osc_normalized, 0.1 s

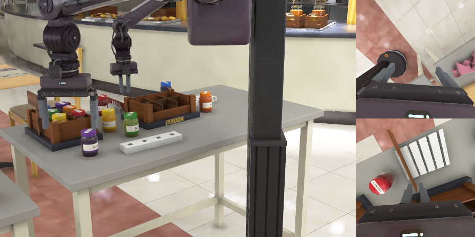R 453 -515 101, 0 1 -100, -91 -42 0, 18. L 401 422 244, 0 0 -100, 100 -2 0, 110. Base. Camera 45 1484 586, 8 -95 -29, -100 -8 -2

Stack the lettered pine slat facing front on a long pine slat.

[0.099, -0.068, -0.068, 0.001, -0.009, 0.158, 0.68, 0.000, 0.000, 0.000, 0.000, 0.000, 0.000, -1.00, 0.000, 0.000, 0.000]
